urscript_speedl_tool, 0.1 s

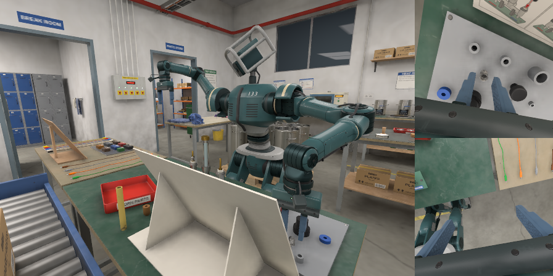R -250 32 1218, 0 100 0, -72 0 70, 110. L 221 356 466, -1 100 0, -83 -1 56, 30. Base. Camera 395, 0 20 98, 100 2 0

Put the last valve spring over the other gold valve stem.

speedl(in_tool([0.000, 0.000, 0.000, 0.00, 0.00, 0.00]), a=5) # right
rq_move(0) # right
speedl(in_tool([0.002, -0.003, 0.044, 0.00, 0.00, 0.00]), a=5) # left
rq_move(185) # left
set_base([0.000, 0.000, 0.00])
